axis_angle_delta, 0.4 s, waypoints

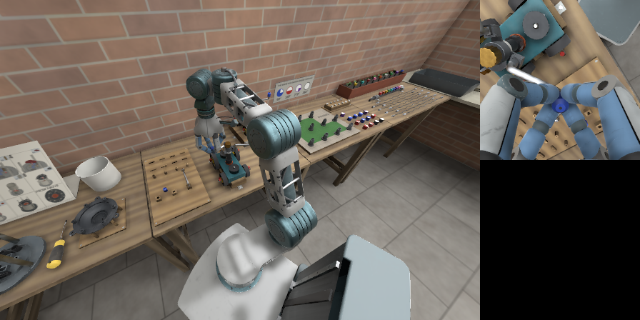R 370 -236 1108, 0 0 -100, 32 95 0, 11, tips 0 -15 155, 15 0 156, 0 15 156, -15 0 155. Base. Head -54 46. Camera -13 98 1559, 40 -56 -72, -81 -59 0

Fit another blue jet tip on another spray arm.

position: 0.0 0.0 -1.0; rotation: 0.37 -0.92 -0.10 0.1; gripper: 0.0; thumb: 0.0 3.0 -2.2; index: -4.4 0.0 -4.0; middle: 0.1 -4.5 -4.1; ring: 4.3 0.0 -3.9
base: 0.0 0.0 0.0
